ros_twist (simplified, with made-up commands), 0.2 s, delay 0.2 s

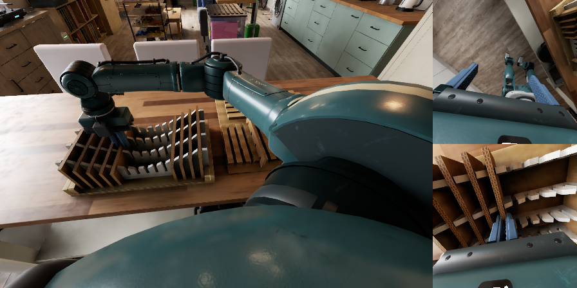R 527 -101 74, 1 0 -100, -63 -77 0, 7. L 319 243 294, 0 0 -100, 0 -100 0, 110. Base. Head -46 49. Camera 84 -56 465, 46 -47 -75, -72 -70 0

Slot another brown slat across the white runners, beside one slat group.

right_twist: {linear: {x: 0.008, y: 0.000, z: 0.016}, angular: {x: 0.02, y: -0.01, z: -0.01}}
right_gripper: {position: 0.000}
left_twist: {linear: {x: 0.000, y: 0.000, z: 0.000}, angular: {x: 0.00, y: 0.00, z: 0.00}}
left_gripper: {position: 0.110}
cmd_vel: {linear: {x: 0.000, y: 0.000}, angular: {z: 0.00}}
head: {pan: 0.00, tilt: 0.00}
